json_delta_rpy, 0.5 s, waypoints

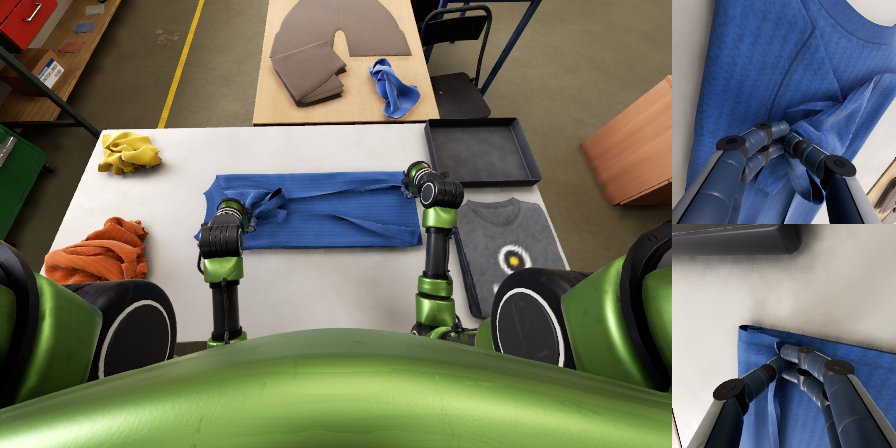R 530 -241 26, 33 0 -94, -92 -20 -33, 0, tips 0 -3 145, 12 5 146, -12 3 146. L 418 252 43, 34 0 -94, 91 26 33, 0, tips 0 4 145, 12 -3 146, -12 -5 147. Base. Head -1 66. Camera 91 -1 741, 40 -1 -92, -2 -100 0

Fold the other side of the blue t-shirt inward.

{"right": {"position": {"x": -5.6, "y": -0.6, "z": -1.3}, "thumb": {"thumb_x": 0.0, "thumb_y": 28.8, "thumb_z": -20.2}, "index": {"index_x": 0.0, "index_y": -23.0, "index_z": -13.2}, "middle": {"middle_x": 0.0, "middle_y": -22.3, "middle_z": -12.9}}, "left": {"position": {"x": -23.1, "y": 5.4, "z": -6.8}, "rotation": {"roll": 0.0, "pitch": 0.1, "yaw": 0.0}, "thumb": {"thumb_x": 0.0, "thumb_y": -29.4, "thumb_z": -19.9}, "index": {"index_x": 0.0, "index_y": 21.7, "index_z": -12.4}, "middle": {"middle_x": 0.0, "middle_y": 24.4, "middle_z": -13.6}}, "base": {"forward": 0.1, "left": 0.0, "turn_left": 0.0}}
